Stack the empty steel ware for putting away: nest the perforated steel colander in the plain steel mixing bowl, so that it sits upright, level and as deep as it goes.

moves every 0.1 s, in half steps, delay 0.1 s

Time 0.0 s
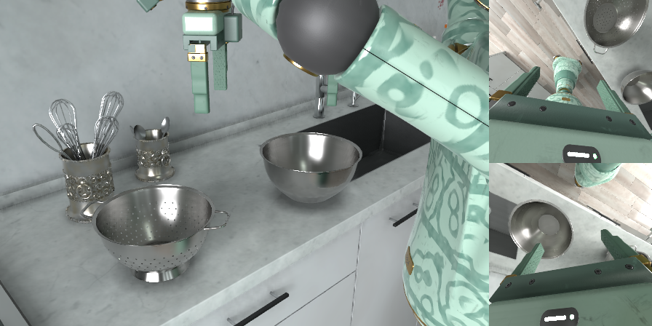C524 R547580512500600500484500401110e613499529 L487554426500600500517500599110e518518363

hold
R500500507499500503500e508514514
R499502517494502506500e521536534
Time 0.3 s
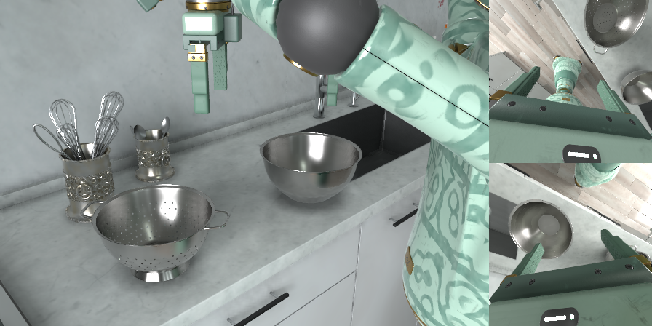C524 R547580513500600500484500401110e614500531 L487554426500600500517500599110e518518363

R498508536488504512500e536558548
R495516554484504519500e551574553 L503498501
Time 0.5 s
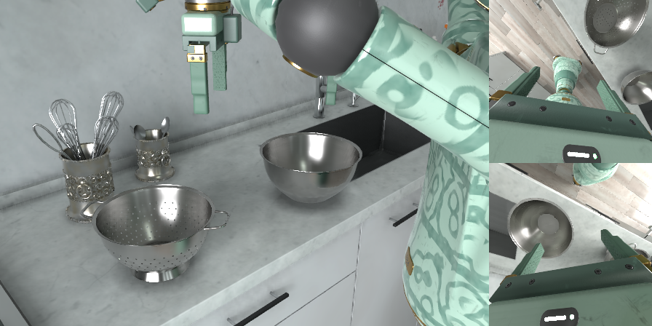C524 R547581516496600496482495402110e618506536 L487554426500600500517500599110e518518363

R489530558481500523500e552588555
R483548553477496523460
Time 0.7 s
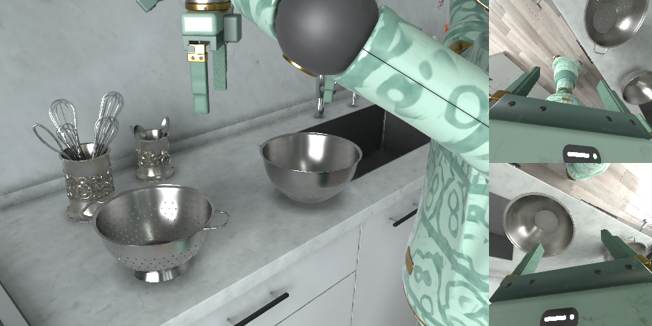C524 R546583523487598488483486402110e623515542 L487554426500600500517500599110e518517363

R468566531476490522460 L500500500
R452576506477482521460
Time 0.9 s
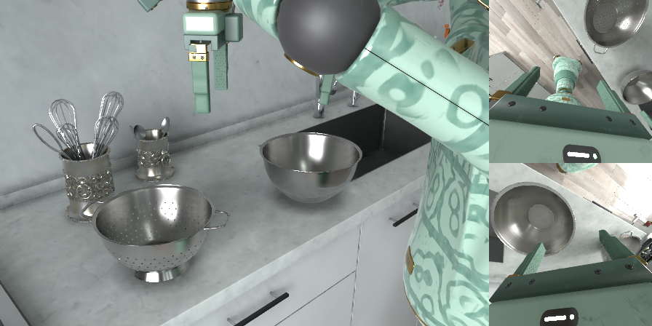C524 R543590527480595478487475404073e625526547 L487554426500600500517500599110e518518363

R440574478482474520460
R433566454487470517460
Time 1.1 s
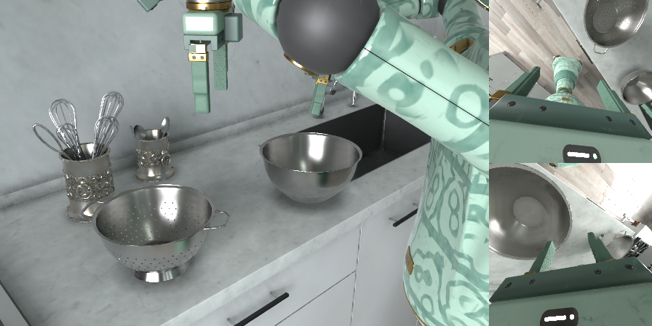C524 R536598526475592469498468405034e621537552 L487554426500600500517500599110e518518363

R430556435492466514486
R431546425498464513500e412692513
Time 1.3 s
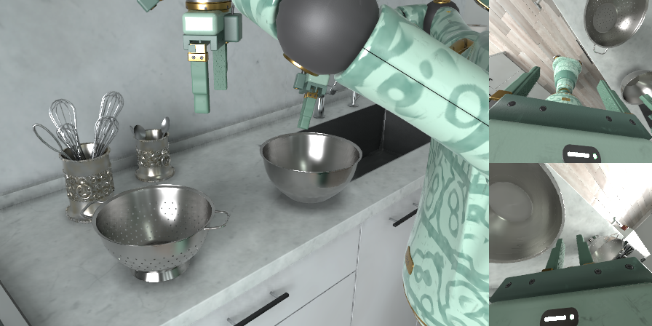C524 R529604519475589463511464407020e613553556 L487554426500600500517500599110e518518363

R432532422503464512500e402672489
R435520416507464512500e393622474
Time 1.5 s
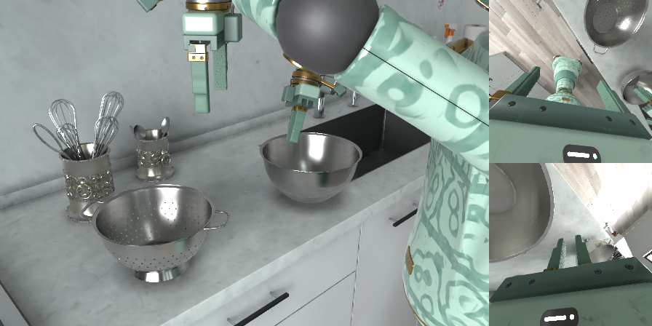C524 R522608512476588460525465410020e603572555 L487554426500600500517500599110e518517363

R442516416509464511500
R449510419512464512500
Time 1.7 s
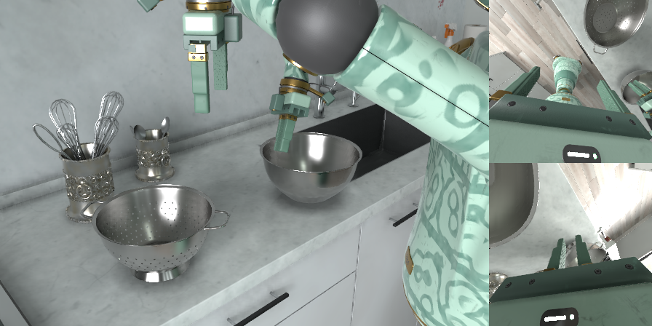C524 R516610503478589459538469413020e592582551 L487554426500600500517500599110e518518363

R454508425514466512500
R457506430514468512500
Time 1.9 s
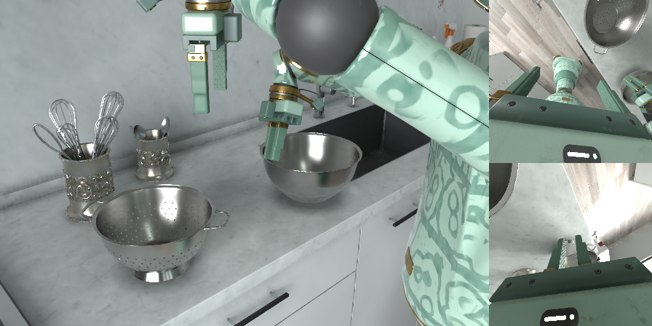C524 R511612494480590461550475417020e582586547 L487554426500600500517500599110e518518363

R462504434516468511500
R464504437519468512500
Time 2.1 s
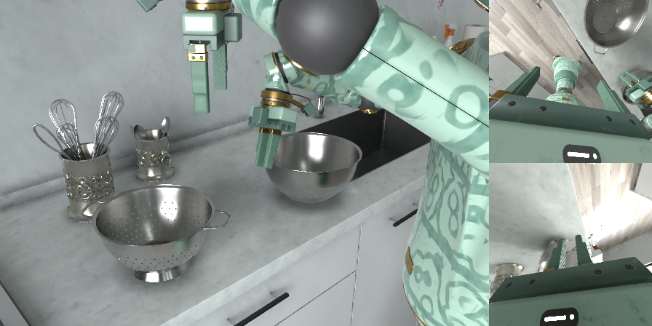C524 R507612487481591464561482423020e574588542 L487554426500600500517500599110e518518363

R467504443522470513500
R471504448522470513500
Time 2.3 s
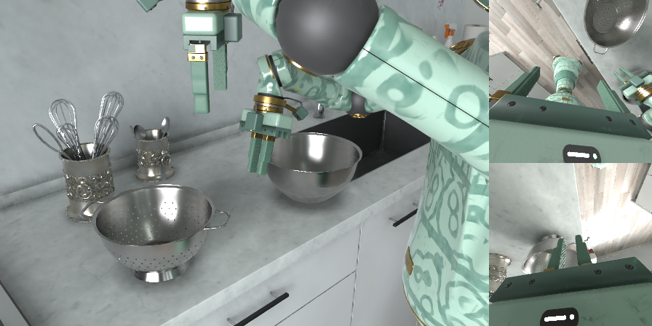C524 R503613481481593469570491429020e566589538 L487554426500600500517500599110e518518363

R472502454522472513500e447510455
R474504457522472513500
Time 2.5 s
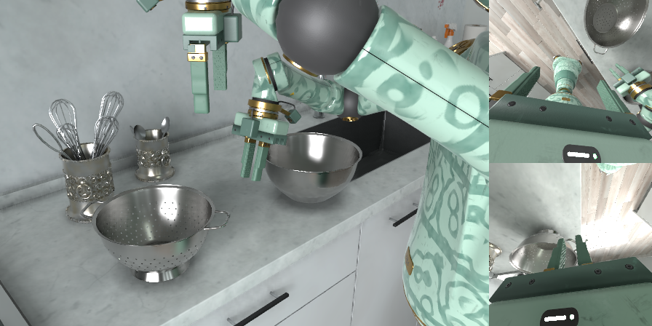C524 R500614476480594474577499437020e561590533 L487554426500600500517500599110e518518363

R473504460523474512500
R474506464524474513500
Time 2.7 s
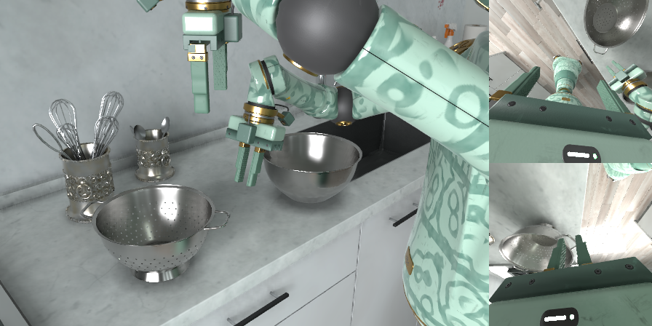C524 R497614472478595480583508445020e556590528 L487554426500600500517500599110e518518363

R474504469525476515500
R474506473527476514500
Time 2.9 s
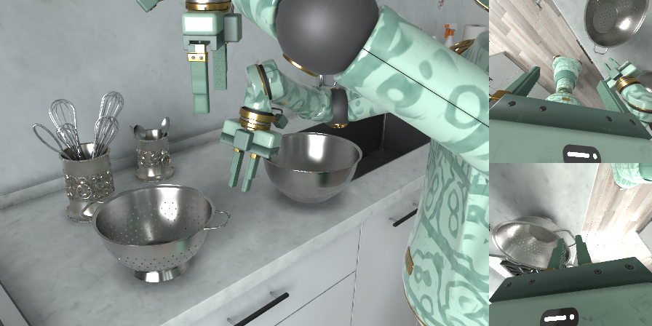C524 R494615468475596487587517454020e552590524 L487554426500600500517500599110e518518363

R475504478527476514500
R474504481527478514500
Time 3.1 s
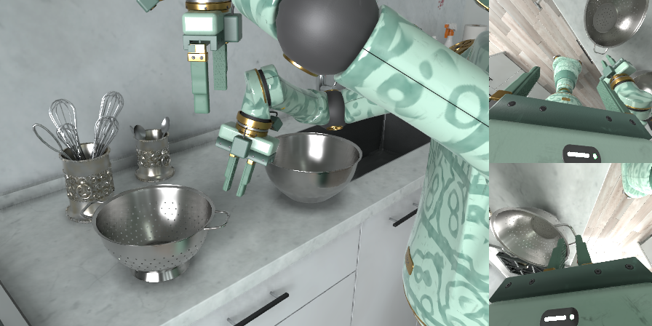C524 R491616466471595494590525465020e549590520 L487554426500600500517500599110e518518363

R475502485524480513500
R479502489522482513500
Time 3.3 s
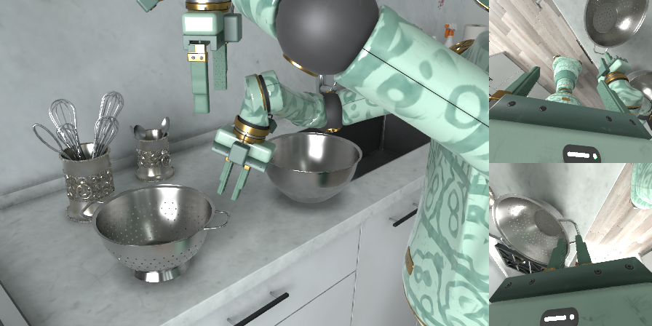C524 R488616464466594500591532474020e546590517 L487554426500600500517500599110e518518363

R486500492517486508500
R490500495513492506500
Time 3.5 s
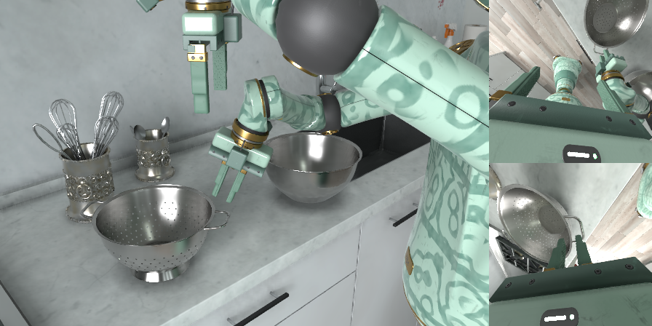C524 R487617463463593504591537482020e545591515 L487554426500600500517500599110e518518363

R493498497508496505500
hold
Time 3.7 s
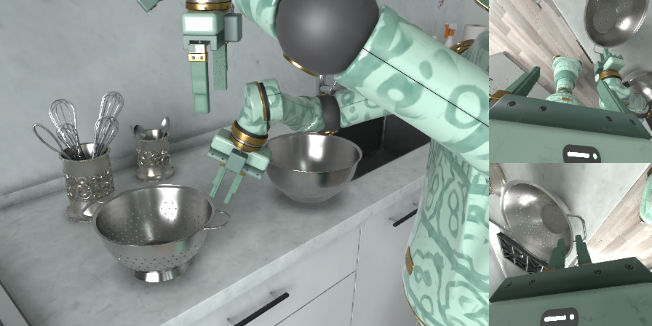C524 R486617463461592507591539485020e545590514 L487554426500600500517500599110e518518363

hold
hold
hold
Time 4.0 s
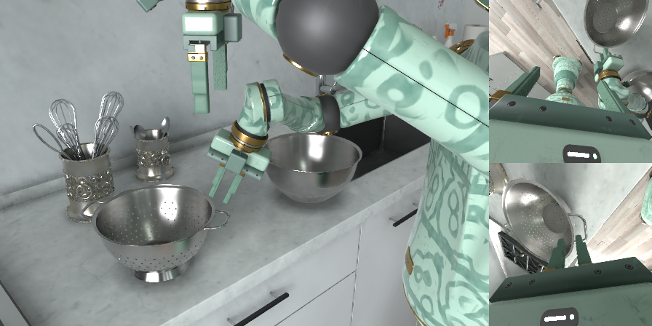C524 R486616463461592507591540485020e545591514 L487554426500600500517500599110e518518363

R498512504e507516496
R494526506
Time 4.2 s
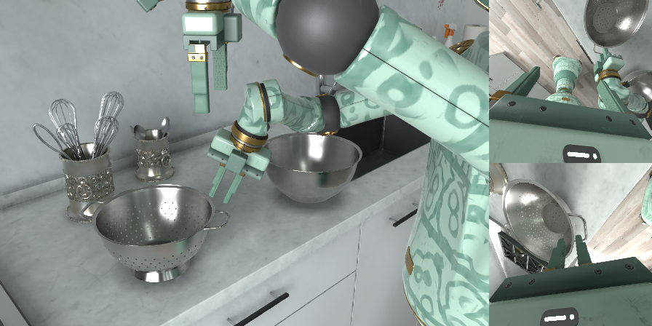C524 R485617463461592507591539484020e545592514 L487554426500600500517500599110e518518363

R486542508499498498500
R481552507
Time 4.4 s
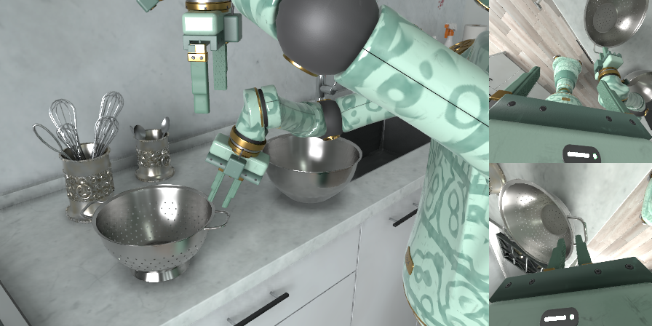C524 R484622464462592506591539485020e547595513 L487554426500600500517500599110e518518363

R480554505
R481548504
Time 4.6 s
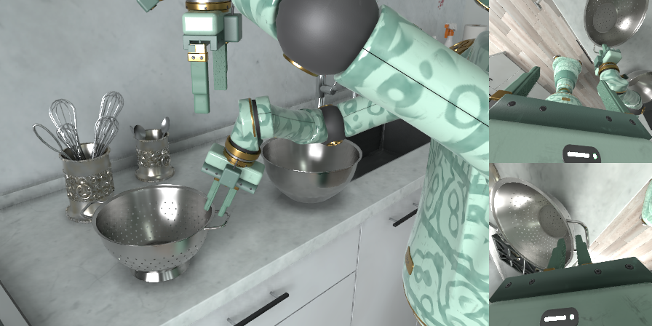C524 R482628465462592506591538485020e548598512 L487554426500600500517500599110e518518363

R486536504
R492524502
